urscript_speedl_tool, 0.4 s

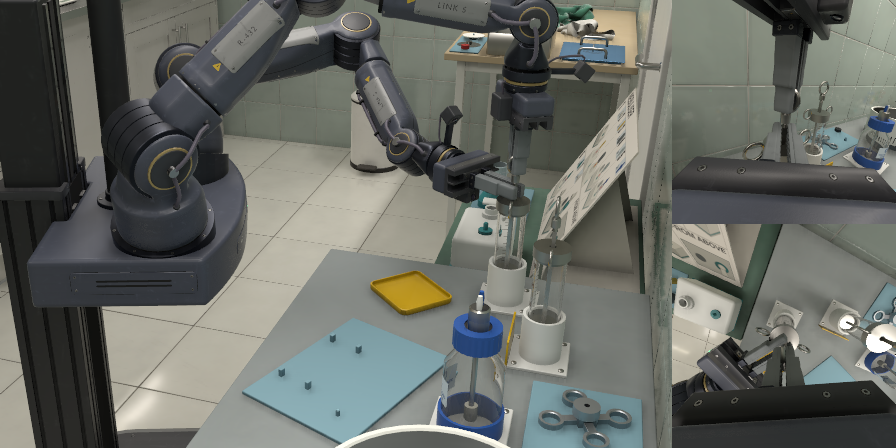R 279 448 1206, 0 100 0, 20 0 -98, 4. L 277 490 1208, 64 0 -77, -77 0 -64, 7. Base. Camera 1486, 0 41 91, 100 -1 0

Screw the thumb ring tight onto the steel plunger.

speedl(in_tool([0.000, 0.000, -0.001, 0.00, 0.00, 0.04]), a=5) # right
rq_move(159) # right
speedl(in_tool([0.000, 0.000, 0.000, 0.00, 0.00, 0.00]), a=5) # left
rq_move(255) # left
set_base([0.000, 0.000, 0.000])
